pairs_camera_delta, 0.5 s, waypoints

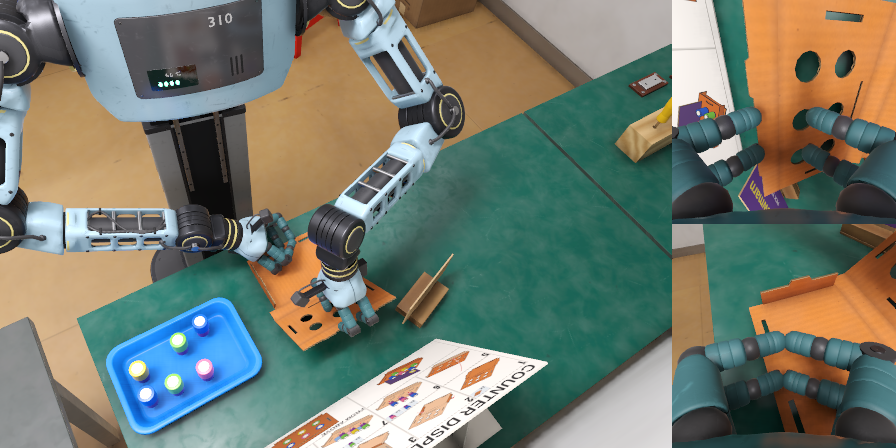R -88 44 1100, 77 16 61, 22 84 -50, 0, tips 19 -6 108, 19 7 108, -19 6 106, -19 -7 106. L 15 168 963, 6 71 70, -54 -57 63, 32, tips 19 24 109, 19 -24 109, -19 -24 109, -19 24 109. Base. Camera 974, 9 -53 -84

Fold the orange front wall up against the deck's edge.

R: position x=-3 y=+7 z=+9 rotation rx=+0.0 ry=+0.2 rz=+0.0 thumb thumb_x=+0 thumb_y=+2 thumb_z=-1 index index_x=+0 index_y=-2 index_z=-1 middle middle_x=+0 middle_y=-1 middle_z=+1 ring ring_x=+0 ring_y=+2 ring_z=+2 | L: position x=-2 y=+2 z=+8 rotation rx=+1.8 ry=-0.6 rz=+0.8 grip=-15 thumb thumb_x=+0 thumb_y=+0 thumb_z=+0 index index_x=+0 index_y=+7 index_z=-4 middle middle_x=+0 middle_y=+7 middle_z=-4 ring ring_x=+0 ring_y=+0 ring_z=+0 | base forward=+0 left=+0 turn_left=+0.0
